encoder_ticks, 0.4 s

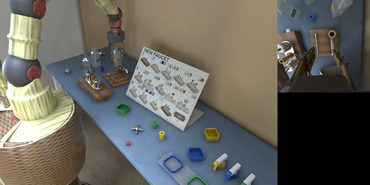R joints -23 25 31 79 0 46 -58, 612 243 144, -1 0 -100, 99 -17 -1, 63. Torso joints 280. Base. Camera -101 -818 809, 52 62 -59, 77 -64 0
1791,2334,2395,2945,2049,2569,1391,63,280,0,0,2048

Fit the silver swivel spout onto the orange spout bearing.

1804,2420,2375,2864,2046,2580,1315,63,280,0,0,2048
